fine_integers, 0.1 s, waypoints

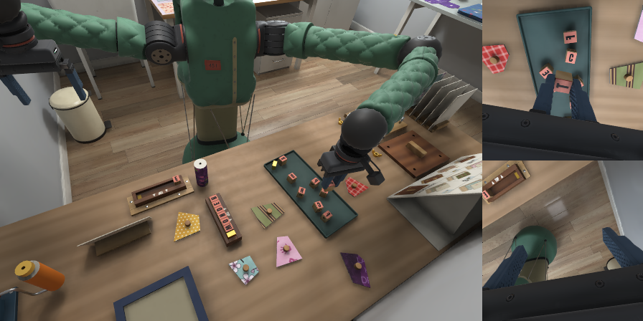R 537 -471 304, 0 0 -100, 0 -100 0, 110. L 784 195 122, 0 0 -100, 3 -100 0, 23. Base. Camera 1091 -161 673, -61 18 -78, 22 98 5
53668,-47116,30423,-31406,-4,10,11000,78415,19470,12165,-31381,-477,3,2318,0,0,0

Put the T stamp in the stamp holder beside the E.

53700,-47134,30404,-31413,-3,-1,11000,76996,14609,14225,-31316,1850,18,1837,4,31,-6
